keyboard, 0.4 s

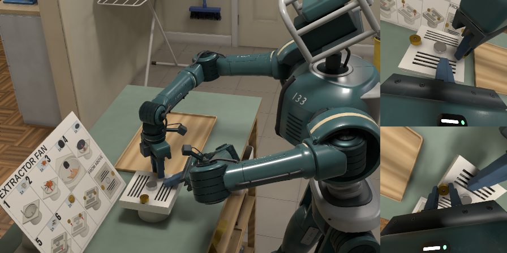R -146 985 1326, 0 100 1, 48 1 -88, 25. L -112 984 1267, -82 54 20, 22 -2 97, 0. Base. Camera 1091, -3 53 85, 100 5 0

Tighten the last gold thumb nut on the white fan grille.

R> a1 w1 e23 x25
